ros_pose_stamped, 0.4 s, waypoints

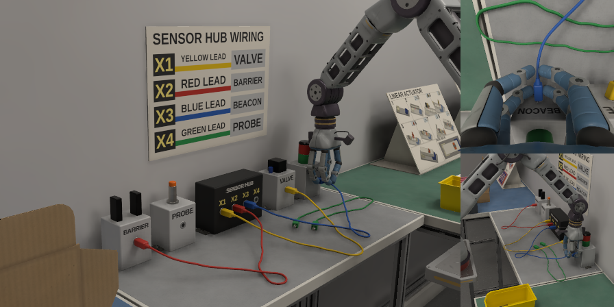R 818 -99 65, -7 0 -100, -1 100 0, 3, tips 18 -10 146, 18 9 146, -18 15 146, -18 -13 146. Camera -12 1177 513, 67 -70 -24, -72 -69 1
pose: {position: {x: 0.8179, y: -0.0989, z: 0.0645}, orientation: {x: 0.007, y: -0.999, z: -0.001, w: 0.033}}
gripper: {position: 0.0034}
thumb: {thumb_x: 0.0184, thumb_y: -0.0100, thumb_z: 0.1458}
index: {index_x: 0.0184, index_y: 0.0094, index_z: 0.1456}
middle: {middle_x: -0.0184, middle_y: 0.0153, middle_z: 0.1463}
ring: {ring_x: -0.0184, ring_y: -0.0133, ring_z: 0.1461}

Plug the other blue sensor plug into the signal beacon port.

pose: {position: {x: 0.8179, y: -0.0993, z: 0.0646}, orientation: {x: 0.007, y: -0.999, z: -0.001, w: 0.033}}
gripper: {position: 0.0208}
thumb: {thumb_x: 0.0185, thumb_y: -0.0176, thumb_z: 0.1464}
index: {index_x: 0.0184, index_y: 0.0192, index_z: 0.1463}
middle: {middle_x: -0.0184, middle_y: 0.0186, middle_z: 0.1461}
ring: {ring_x: -0.0184, ring_y: -0.0186, ring_z: 0.1464}
